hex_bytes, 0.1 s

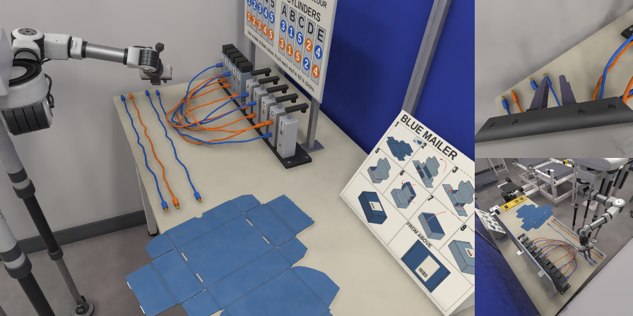R -297 762 1417, 0 70 71, 100 1 0, 22. Base. Camera 847, 0 63 78, 100 0 0

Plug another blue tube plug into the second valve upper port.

7A17DA85D8A57FB75DCBD800800800
